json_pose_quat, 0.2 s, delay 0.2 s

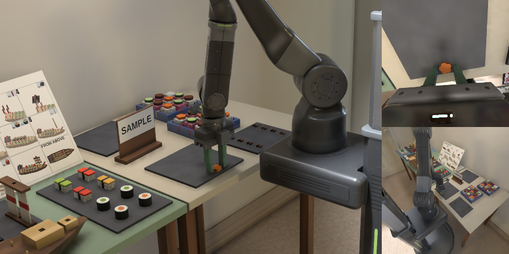R 296 153 23, 0 0 -100, -12 -99 0, 38. Base. Camera -763 1358 800, 64 -67 -38, -74 -67 -6
{"arm": {"position": [0.296, 0.153, 0.023], "rotation": [0.000, -0.998, 0.059, -0.001], "gripper": 0.038}, "base": [0.000, 0.000, 0.000]}

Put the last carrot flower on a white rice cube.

{"arm": {"position": [0.297, 0.153, 0.022], "rotation": [0.001, -0.998, 0.059, -0.002], "gripper": 0.034}, "base": [0.000, 0.000, 0.001]}
